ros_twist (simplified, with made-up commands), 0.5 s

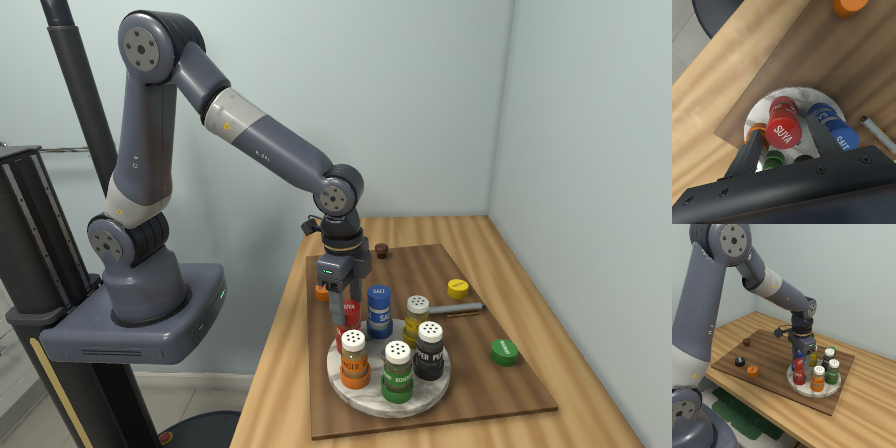R 493 -72 127, 1 -1 -100, 38 93 0, 61. Base. Camera 550 -625 556, -11 90 -43, 99 9 -6

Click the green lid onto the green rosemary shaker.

twist: {linear: {x: 0.086, y: 0.000, z: 0.081}, angular: {x: -0.02, y: -0.07, z: 0.08}}
gripper: {position: 0.061}
cmd_vel: {linear: {x: 0.000, y: 0.000}, angular: {z: 0.000}}
